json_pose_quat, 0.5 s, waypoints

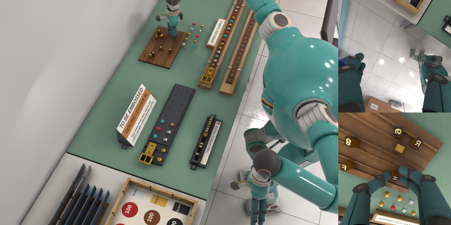R 483 -507 39, -1 -4 -100, 6 -100 4, 17, tips 0 -18 146, 12 17 146, -12 17 147. L 330 480 234, 0 0 -100, 0 -100 0, 126, tips 0 75 145, 12 -74 147, -12 -74 147. Base. Camera 634 978 1394, -5 -60 -80, -100 9 0
{"right": {"position": [0.483, -0.507, 0.039], "rotation": [0.020, 0.999, 0.030, -0.007], "gripper": 0.017, "thumb": [0.000, -0.018, 0.146], "index": [0.012, 0.017, 0.146], "middle": [-0.012, 0.017, 0.147]}, "left": {"position": [0.330, 0.480, 0.234], "rotation": [0.000, -1.000, -0.001, 0.000], "gripper": 0.126, "thumb": [0.000, 0.075, 0.145], "index": [0.012, -0.074, 0.147], "middle": [-0.012, -0.074, 0.147]}, "base": [0.000, 0.000, 0.000]}

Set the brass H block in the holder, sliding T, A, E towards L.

{"right": {"gripper": 0.005, "thumb": [0.000, -0.011, 0.145], "index": [0.012, 0.012, 0.146], "middle": [-0.012, 0.011, 0.145]}}
